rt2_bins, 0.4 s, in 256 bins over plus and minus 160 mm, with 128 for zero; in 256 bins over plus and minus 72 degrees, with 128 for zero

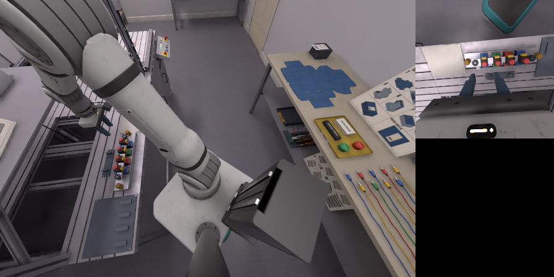R 530 72 204, 0 0 -100, -68 73 0, 42. Base. Camera -39 96 734, 28 -40 -87, -82 -57 0

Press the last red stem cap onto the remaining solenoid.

0 103 122 169 128 128 128 116 128 128 128
